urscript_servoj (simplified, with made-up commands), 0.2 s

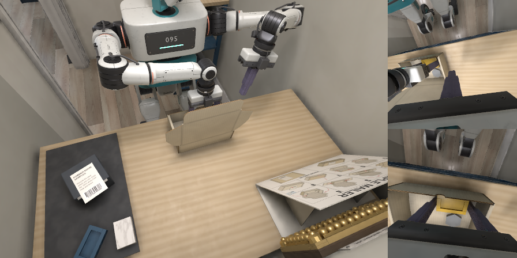R joints 103 1 -98 95 -86 81 -88, 399 72 22, 15 1 -99, -2 100 0, 96. L joints 116 65 -88 118 -69 91 -125, 397 229 163, 17 -21 -96, 5 98 -20, 0. Torso joints 228. Base. Camera 867 -168 751, -50 21 -84, 31 95 6
right: servoj([1.8014, 0.0168, -1.7175, 1.6600, -1.5016, 1.4139, -1.5307])
right: rq_move(64)
left: servoj([2.0229, 1.1319, -1.5340, 2.0676, -1.2013, 1.5932, -2.1832])
left: rq_move(255)
set_torso([0.228])
set_base([0.000, 0.000, 0.0000])

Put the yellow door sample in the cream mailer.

right: servoj([1.7983, 0.0151, -1.7204, 1.6573, -1.4997, 1.4150, -1.5334])
right: rq_move(37)
left: servoj([2.0234, 1.1322, -1.5335, 2.0686, -1.2009, 1.5934, -2.1824])
set_base([0.000, 0.000, 0.0001])
